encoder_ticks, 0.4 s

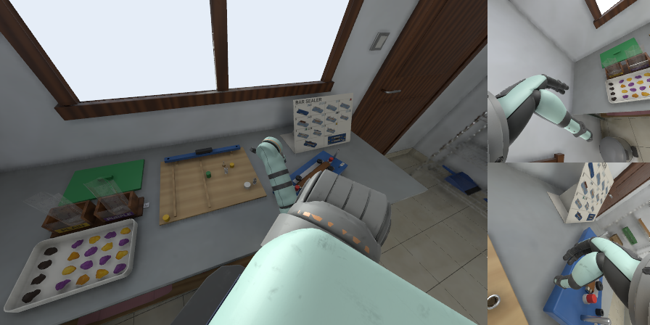R joints -1 15 37 118 30 -134 107, 242 -562 902, -1 0 -100, -19 -98 1, 33, tips 13 17 105, 20 62 105, 6 62 105. L joints 13 130 20 107 143 -83 55, 387 328 1344, 0 0 -100, -100 0 0, 81, tips 13 10 103, 18 -89 104, 3 -90 105. Torso joints 318. Base. Head -52 44. Camera 70 -65 1450, 40 -57 -72, -79 -62 4
2034,2216,2472,3389,2388,521,3260,33,13,17,105,20,62,105,6,62,105,2191,3529,2280,3264,3676,1109,2679,81,13,10,103,18,-89,104,3,-90,105,318,0,0,2048,1457,2548

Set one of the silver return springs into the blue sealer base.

2039,2205,2330,3409,2372,560,3229,33,13,16,105,20,63,105,6,62,105,2191,3529,2280,3265,3675,1110,2679,81,13,10,103,18,-89,104,3,-90,105,319,0,0,2048,1458,2548
